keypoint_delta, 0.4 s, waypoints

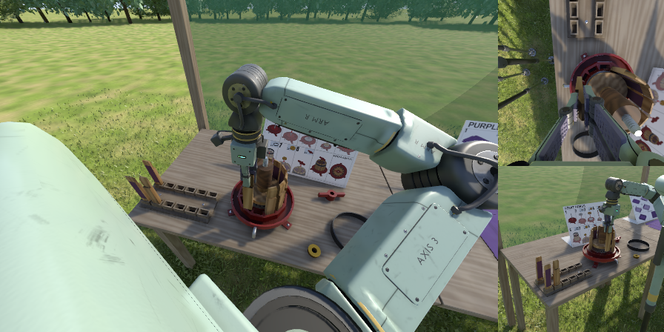R -5 353 311, 0 100 1, 25 -1 97, 7. Base. Camera 1352, 0 69 72, 100 0 0

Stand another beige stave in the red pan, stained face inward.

R534521500503499504499499491 B500500500
